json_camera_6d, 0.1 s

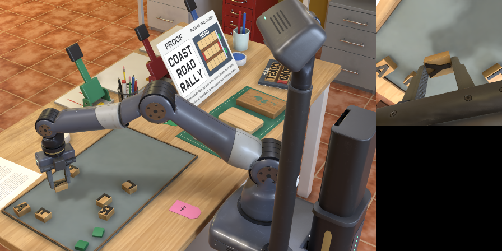R -404 176 1684, -1 82 57, 87 -28 41, 41. Base. Camera 1189, 0 -82 -57
{"arm": {"position": [-0.404, 0.176, 1.684], "rotation": [-0.498, -0.500, 0.708, 0.867, -0.280, 0.412], "gripper": 0.041}, "base": [0.000, 0.000, 0.000]}

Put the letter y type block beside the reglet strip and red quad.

{"arm": {"position": [-0.358, 0.145, 1.701], "rotation": [-0.452, -0.514, 0.729, 0.892, -0.254, 0.374], "gripper": 0.035}, "base": [0.000, 0.000, 0.000]}
